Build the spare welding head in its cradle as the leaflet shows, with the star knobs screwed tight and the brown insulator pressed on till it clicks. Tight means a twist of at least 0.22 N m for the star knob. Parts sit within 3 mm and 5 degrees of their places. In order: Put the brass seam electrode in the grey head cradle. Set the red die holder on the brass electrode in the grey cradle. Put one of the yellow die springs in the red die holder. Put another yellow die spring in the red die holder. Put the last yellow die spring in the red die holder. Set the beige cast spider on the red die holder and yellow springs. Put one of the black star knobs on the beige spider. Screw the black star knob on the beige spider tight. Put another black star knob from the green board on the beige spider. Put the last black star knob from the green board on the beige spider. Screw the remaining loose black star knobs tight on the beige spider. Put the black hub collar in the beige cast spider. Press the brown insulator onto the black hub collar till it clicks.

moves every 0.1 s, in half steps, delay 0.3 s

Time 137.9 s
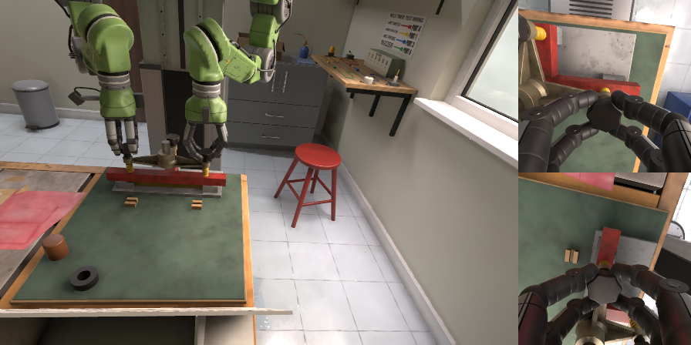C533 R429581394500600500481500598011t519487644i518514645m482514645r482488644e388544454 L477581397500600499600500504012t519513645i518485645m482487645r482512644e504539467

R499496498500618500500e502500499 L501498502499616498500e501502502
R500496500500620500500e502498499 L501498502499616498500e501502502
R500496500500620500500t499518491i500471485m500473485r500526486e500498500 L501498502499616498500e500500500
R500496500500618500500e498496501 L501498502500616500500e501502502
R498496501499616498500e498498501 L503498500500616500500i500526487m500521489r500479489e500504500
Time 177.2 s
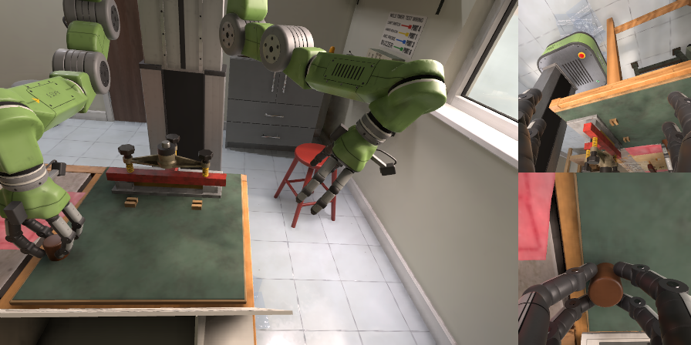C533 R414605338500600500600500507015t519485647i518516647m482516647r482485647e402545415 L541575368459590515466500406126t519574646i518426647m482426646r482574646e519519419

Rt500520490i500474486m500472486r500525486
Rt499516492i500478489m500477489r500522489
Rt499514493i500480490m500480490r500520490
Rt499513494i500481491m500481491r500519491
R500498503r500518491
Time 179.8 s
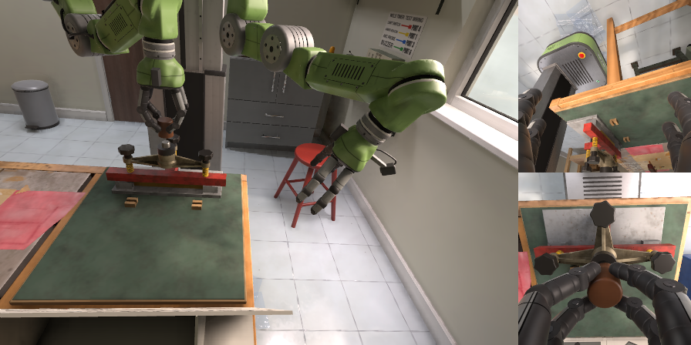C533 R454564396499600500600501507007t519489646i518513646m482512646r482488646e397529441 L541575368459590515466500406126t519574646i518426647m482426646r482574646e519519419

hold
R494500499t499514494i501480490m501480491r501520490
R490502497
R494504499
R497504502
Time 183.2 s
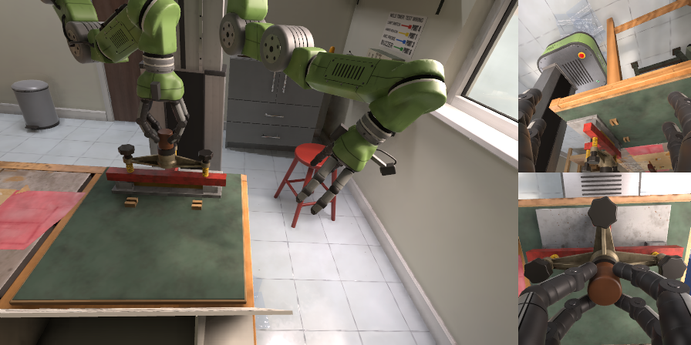C533 R453570396500600500600500507017t519484646i518517646m482517646r482484646e396533442 L541575368459590515466500406126t519574646i518426647m482426646r482574646e519519419

hold
hold
hold
R498490497t500497500i500504500m500504500r500496500
R499480488
R499476470t500492500i500508500m500508500r500491500
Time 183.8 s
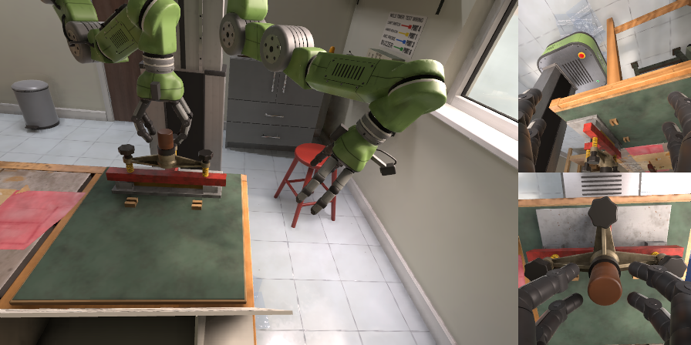C533 R453570396500600500600500507050t518467646i518533646m482533646r482467646e396533442 L541575368459590515466500406126t519574646i518426647m482426646r482574646e519519419

R499476450t500497500i500503500m500503500r500497500
R492478431t500494500i500507500m500507500r500493500
R480482422t500498500i500503500m500503500r500497500
R464486421t500493500i500508500m500508500r500492500e520494464
R453488427t500498500i500502500m500502500r500498500e514500466
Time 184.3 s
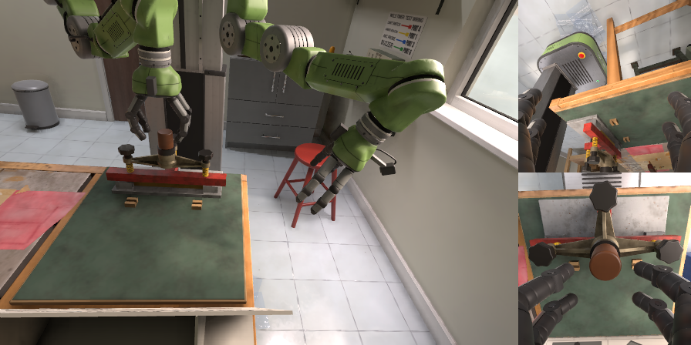C533 R453566389500600501600500507062t518460646i518539646m482539646r482461646e400529438 L541575368459590515466500406126t519574646i518426647m482426646r482574646e519519419

R450490433t500493500i500507500m500507500r500494500
R453490440t500498500i500502500m500502500r500498500
R466492456t500493500i500507500m500507500r500493500
R478496472t500490500i500511500m500511500r500489500
R487498487i500510500
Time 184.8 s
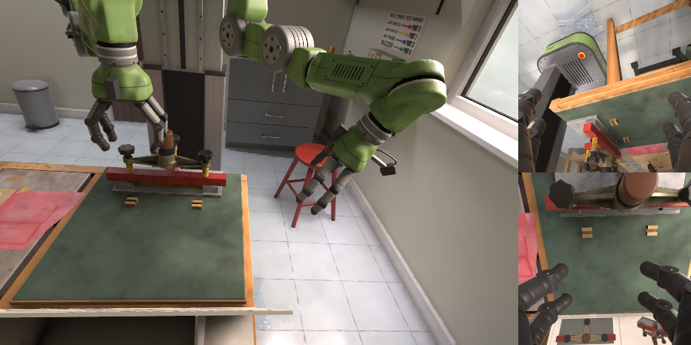C533 R444562368500600501600500507075t518454646i518545646m482546646r482455646e405526429 L541575368459590515466500406126t519574646i518426647m482426646r482574646e519519419

Rm500506500
Rt500498500
hold
hold
hold
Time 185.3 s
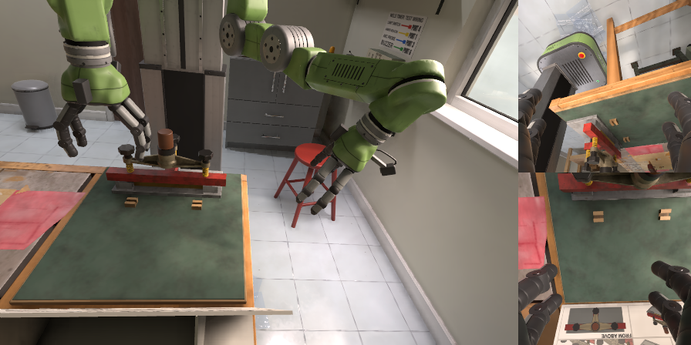C533 R438561360500600501600500507098t518443647i518557647m482557646r482443646e406525425 L541575368459590515466500406126t519574646i518426647m482426646r482574646e519519419

hold
hold
hold
hold
hold
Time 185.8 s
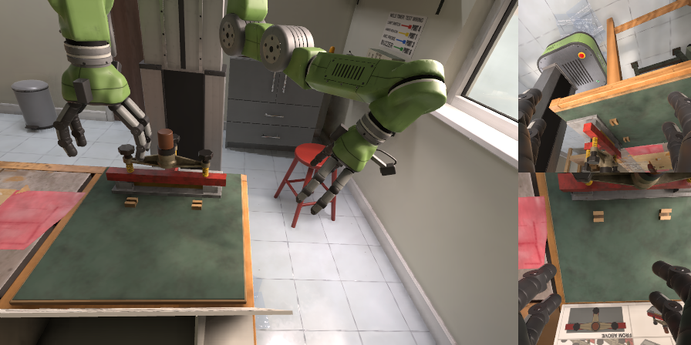C533 R438561360500600500600500507100t518442647i518558647m482558647r482442646e406525425 L541575368459590515466500406126t519574646i518426647m482426646r482574646e519519419

hold
hold
hold
hold
hold
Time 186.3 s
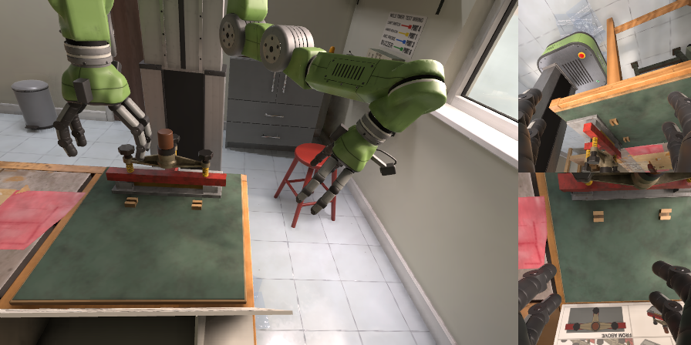C533 R438561360500600500600500507100t518442647i518558647m482558647r482442646e406525425 L541575368459590515466500406126t519574646i518426647m482426646r482574646e519519419

done
